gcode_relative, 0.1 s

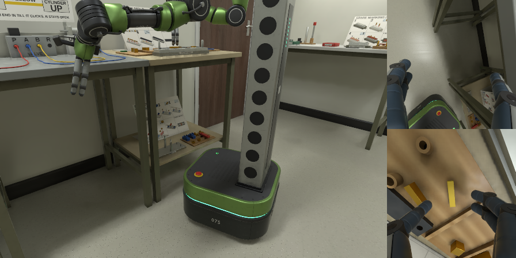R 480 -183 909, 0 -1 -100, -59 81 -1, 65, tips 0 -42 146, 12 40 147, -12 40 147. L 387 587 822, 44 6 -90, 72 -62 31, 126, tips 0 75 145, 12 -74 147, -12 -74 147. Base. Camera -309 1108 974, 42 -82 -39, -89 -46 1

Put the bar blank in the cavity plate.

T1 G91 G1 X0.8 Y-0.1 Z-1.2 A0.0 B0.0 C0.0 S49.6
T1 M100 (thumb) 0.0 6.0 0.0
T1 M100 (index) 0.0 -6.1 0.0
T1 M100 (middle) 0.0 -6.1 0.0
